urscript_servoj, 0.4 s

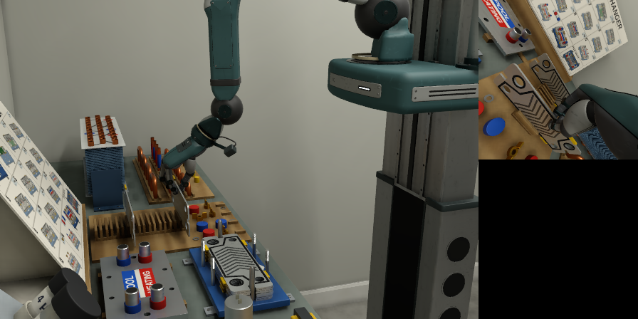R joints 24 60 122 -42 -28, 480 -194 96, -1 -31 -95, 100 -4 0, 0, tips 15 40 124, 21 54 126, 4 55 125. Torso joints 841. Base. Camera 716 1021 526, -30 -91 -28, -95 31 0
servoj([0.4265, 1.0441, 2.1277, -0.7360, -0.4913])
rq_move(255)
set_thumb([0.015, 0.040, 0.124])
set_index([0.021, 0.054, 0.126])
set_middle([0.004, 0.055, 0.125])
set_torso([0.841])
set_base([0.000, 0.000, 0.0000])

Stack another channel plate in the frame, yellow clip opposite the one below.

servoj([0.4125, 0.7854, 2.2599, -0.6126, -0.5202])
set_thumb([0.017, 0.056, 0.118])
set_index([0.020, 0.045, 0.122])
set_middle([0.004, 0.050, 0.123])
